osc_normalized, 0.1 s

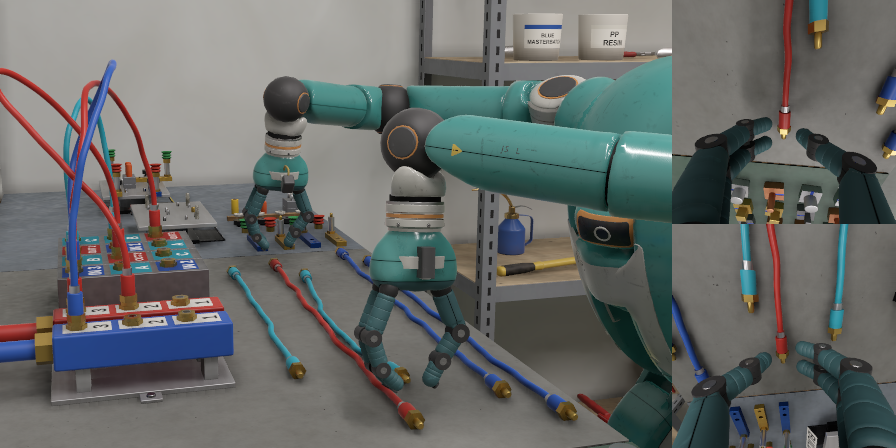R 550 -323 57, 5 -14 -99, 100 -1 5, 26, tips 0 -22 145, 12 21 147, -12 21 147. L 546 310 52, 6 15 -99, -100 1 -6, 25, tips 0 22 145, 12 -21 147, -12 -20 146. Base. Camera 866 1157 395, -27 -94 -20, -96 27 0

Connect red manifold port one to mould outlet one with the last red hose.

[0.000, -0.002, -0.059, 0.000, 0.000, 0.000, 0.58, 0.000, 0.000, 0.000, 0.000, 0.000, 0.000, 0.000, 0.000, 0.000, 0.002, -0.001, -0.060, 0.000, 0.000, 0.000, 0.60, 0.000, 0.000, 0.000, 0.000, 0.000, 0.000, 0.000, 0.000, 0.000, 0.000, 0.000, 0.000]
